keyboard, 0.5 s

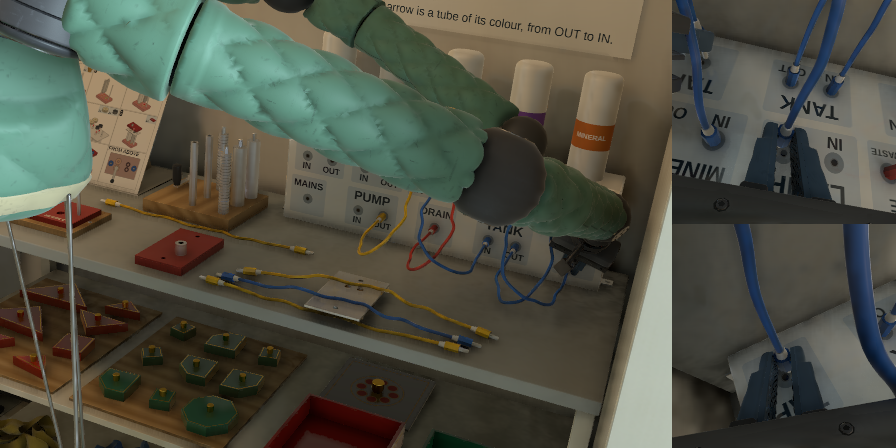R 507 635 1496, 4 74 67, -90 -26 35, 13. L 403 541 1537, 25 77 59, -92 0 39, 13. Base. Camera 1535, 3 37 93, 100 -9 0

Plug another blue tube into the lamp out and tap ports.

R> d1 r2 w2 x13 L> a1 r1 w1 x13
